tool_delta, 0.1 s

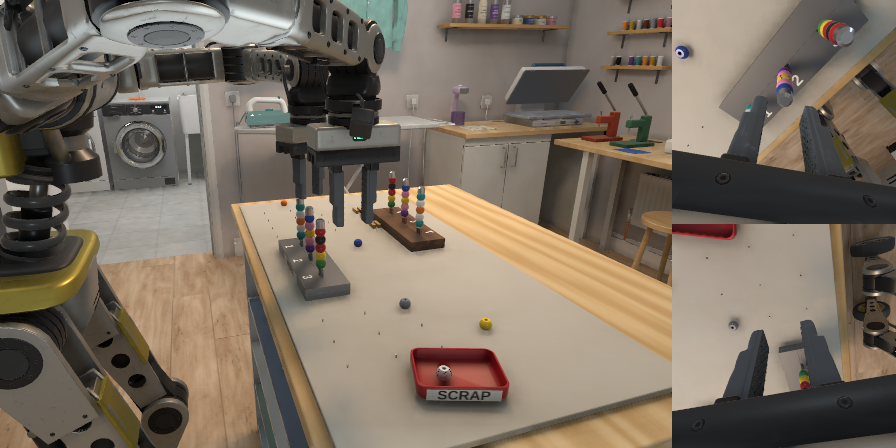R 22 196 591, 0 100 0, -95 0 -30, 30. L -50 224 820, -1 100 0, -70 0 -71, 30. Base. Camera 1213, 0 33 94, 100 0 0

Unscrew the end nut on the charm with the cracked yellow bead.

R500500500 L500500500500501500500 B500500500
